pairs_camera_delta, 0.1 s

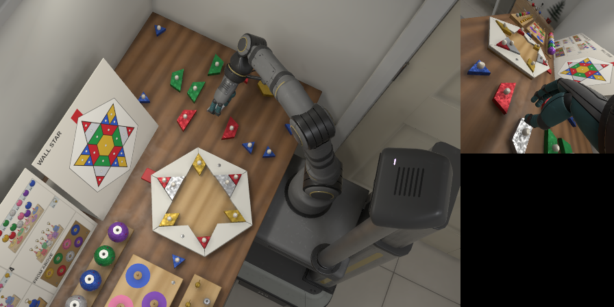R -25 -134 1557, -11 37 92, -67 65 -35, 24, tips 12 21 104, 20 58 105, 6 58 105. Base. Camera 1461, 11 -36 -93

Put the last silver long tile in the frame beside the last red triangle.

position x=-5 y=-24 z=+22 rotation rx=+0.5 ry=+1.3 rz=+2.8 grip=-1 thumb thumb_x=+0 thumb_y=+0 thumb_z=+0 index index_x=+0 index_y=+0 index_z=+0 middle middle_x=+0 middle_y=+0 middle_z=+0
